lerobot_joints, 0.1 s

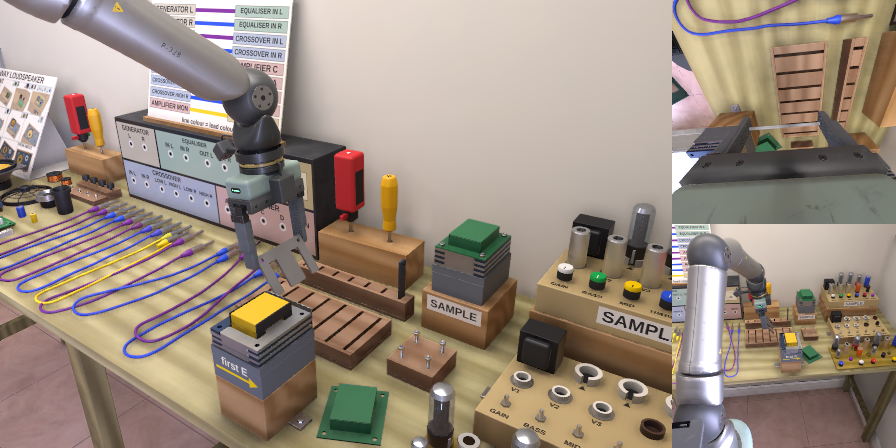R joints 9 34 -9 93 -2 51 -105, 575 -179 152, 0 -12 -99, 100 0 0, 95. Torso joints 514. Camera 22 -727 539, 72 56 -41, 61 -79 -3
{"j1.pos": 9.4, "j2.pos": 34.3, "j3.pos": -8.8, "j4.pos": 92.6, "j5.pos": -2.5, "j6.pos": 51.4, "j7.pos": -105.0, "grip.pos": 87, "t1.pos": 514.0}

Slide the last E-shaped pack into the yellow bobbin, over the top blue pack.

{"j1.pos": 0.3, "j2.pos": 31.6, "j3.pos": -14.9, "j4.pos": 97.9, "j5.pos": -10.9, "j6.pos": 48.1, "j7.pos": -95.5, "grip.pos": 77, "t1.pos": 514.1}
